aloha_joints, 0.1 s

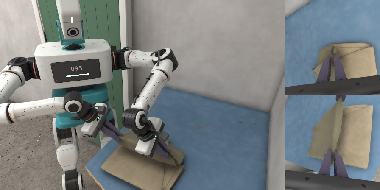R joints 83 18 -85 105 -90 58 44, 373 132 929, -5 59 -80, 65 -59 -47, 9. L joints 108 22 -121 74 97 -100 -91, 519 289 928, -13 52 -84, 65 -59 -47, 11. Torso joints 327. Base. Camera 1064 25 1533, -83 25 -50, 29 96 1
[1.880, 0.383, -2.119, 1.294, 1.693, -1.747, -1.596, 0.08, 1.448, 0.316, -1.486, 1.841, -1.577, 1.017, 0.768, 0.07, 0.327, 0.000, 0.000, 0.000]

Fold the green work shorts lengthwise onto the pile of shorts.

[1.843, 0.341, -2.116, 1.228, 1.689, -1.743, -1.614, 0.06, 1.419, 0.346, -1.489, 1.829, -1.570, 1.001, 0.716, 0.06, 0.327, 0.000, 0.000, 0.000]
